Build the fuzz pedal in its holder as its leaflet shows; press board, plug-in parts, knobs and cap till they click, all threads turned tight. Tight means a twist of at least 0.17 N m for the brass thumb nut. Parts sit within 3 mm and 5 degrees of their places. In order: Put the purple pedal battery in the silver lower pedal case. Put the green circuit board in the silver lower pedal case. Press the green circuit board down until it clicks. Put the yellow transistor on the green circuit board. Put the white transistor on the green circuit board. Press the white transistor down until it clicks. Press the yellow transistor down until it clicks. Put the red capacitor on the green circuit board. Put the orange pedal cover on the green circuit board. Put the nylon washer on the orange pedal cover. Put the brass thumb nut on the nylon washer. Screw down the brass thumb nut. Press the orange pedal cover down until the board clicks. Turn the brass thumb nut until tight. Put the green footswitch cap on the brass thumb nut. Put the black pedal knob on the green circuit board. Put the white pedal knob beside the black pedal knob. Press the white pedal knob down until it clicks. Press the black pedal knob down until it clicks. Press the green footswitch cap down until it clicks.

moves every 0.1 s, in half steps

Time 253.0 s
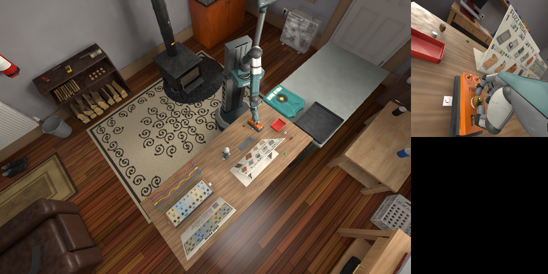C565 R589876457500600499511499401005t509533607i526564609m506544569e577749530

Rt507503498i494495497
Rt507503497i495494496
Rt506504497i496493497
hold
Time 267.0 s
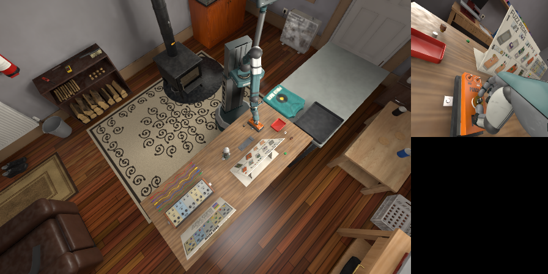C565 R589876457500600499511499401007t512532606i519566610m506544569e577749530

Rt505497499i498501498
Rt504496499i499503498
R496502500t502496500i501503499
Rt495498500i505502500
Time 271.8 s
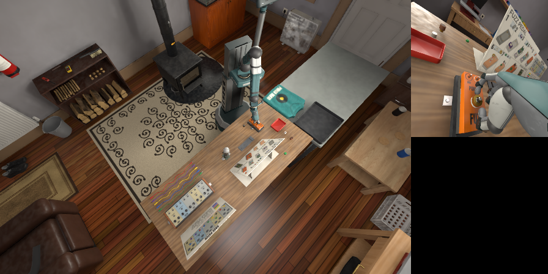C565 R588876457500600499510499401007t504532606i530563608m506544569e577749531

Rt505508499i495492498
Rt505504500i496495499
Ri496495498
hold
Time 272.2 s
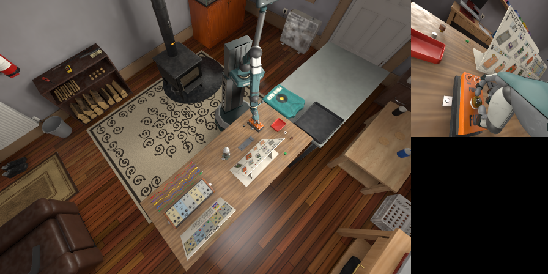C565 R589875457500600499511499401003t506535606i528562609m506544569e577749531

Rt506503498
Ri496495497
Rt507503498i496496497
Rt507503498
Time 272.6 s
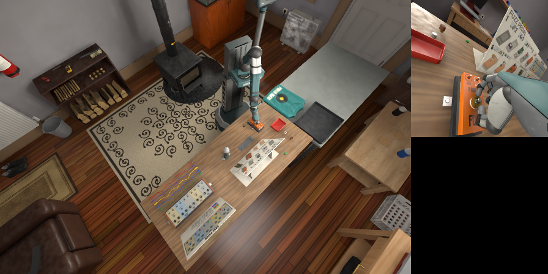C565 R589875457500600499511499401004t507534606i526562608m506544569e577749531

Ri497496498
hold
Rt503497500i500501500
Rt502495500i501504500
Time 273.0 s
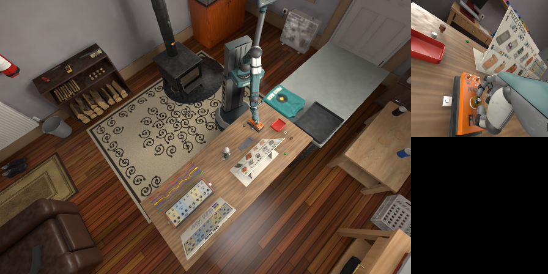C565 R589875457500600499511499401005t508533606i525563608m506544569e577749531

Rt501495500i502504500
Rt499497500i503503500
Rt496500500i504500500
Rt495502500i505498500
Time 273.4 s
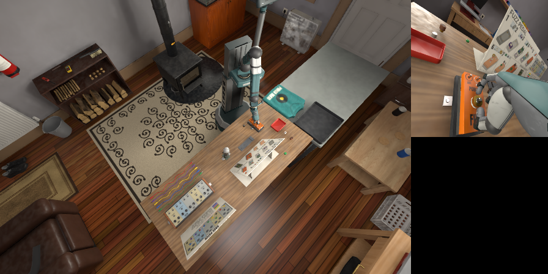C565 R589876457500600499511499401011t507529606i529566608m506544569e577749531

Ri504497500
Rt499504500i501496500
Rt503506499i497494499
Rt505508499i495492498
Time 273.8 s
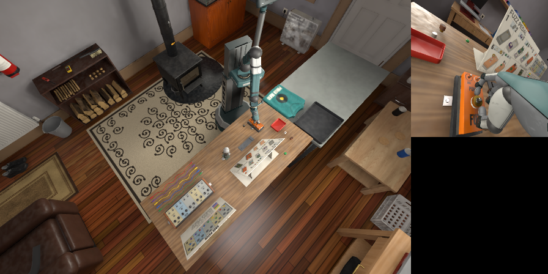C565 R589876457500600499511499401004t506534605i530561608m506544569e577749531

Rt505505499i495494498
hold
Rt505504499
hold
Ri497495498
Rt506503498
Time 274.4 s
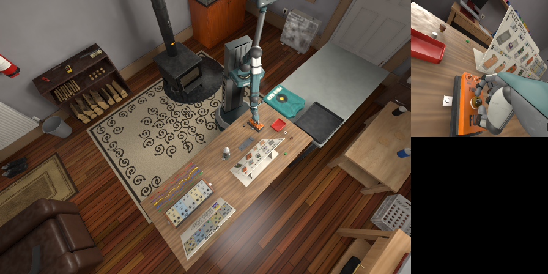C565 R589875457500600499511499401003t506534606i528561609m506544569e577749531

hold
Ri497495497
hold
Rt504504498
Rt502500499i499499499
Rt500497500i501503500
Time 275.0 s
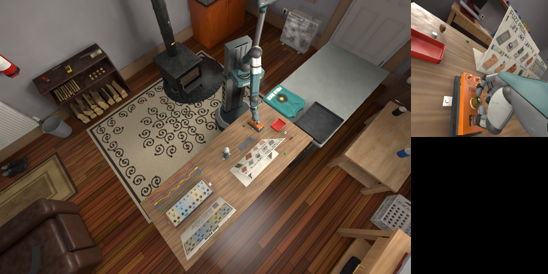C565 R589875457500600499511499401004t506534606i527562608m506544569e577749531

Rt500496500i502504500
Rt502495500i499505500
Rt506496500i495504500
Rt509497500i491503500
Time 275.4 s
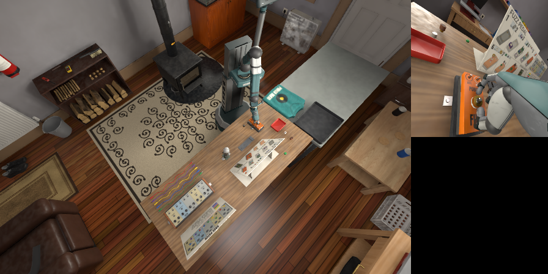C565 R589876457500600499511499401012t508529606i526567608m506544569e577749531

Rt510498500i492502500
Rt499500500i501500500m500500501
Rt502498501i498500500m500500505
Ri498500500m500500505
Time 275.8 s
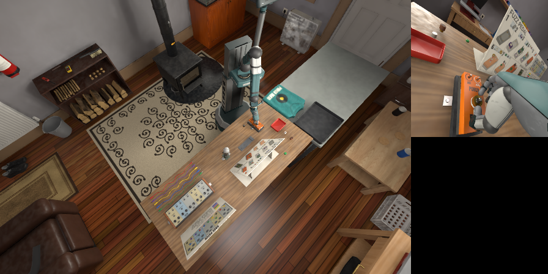C565 R589876457500600499510499401014t514527606i521569608m506544570e577749531

R500500500
R500486500
R500470500
R500476500
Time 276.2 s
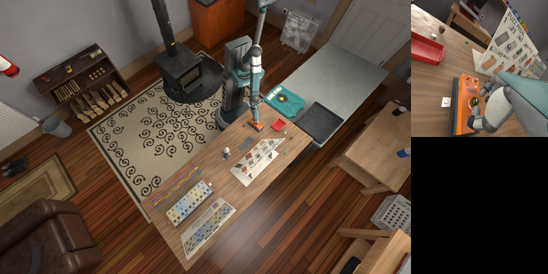C565 R589872457500600499510499401016t517526607i518569608m506544574e577747534

R500492500
hold
hold
Rt500499500
Rt501498503i499503505
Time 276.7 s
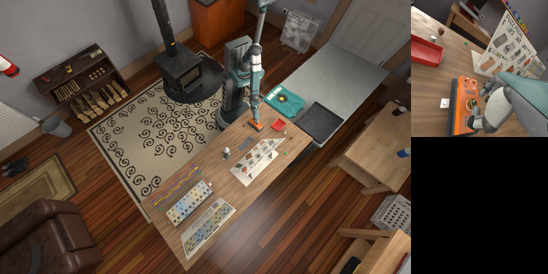C565 R588871457500600499510499401016t517525607i517569608m506544574e577746535

Rt501492511i497514513
Rt502477517i497527516
Rt498468513i499531510
Rt498473506i501519503
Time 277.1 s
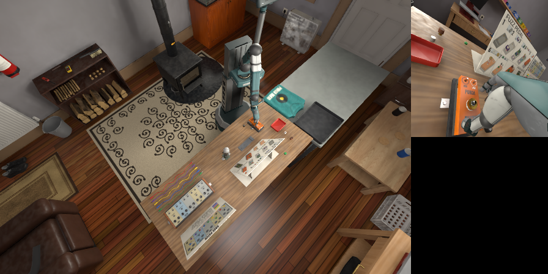C565 R588871457500600499510499401058t517499624i514600625m506544574e577746535

Rt499484500
Rt499494499i501504499
Rt499497499i500503499
Ri500503499
hold
Ri500501500
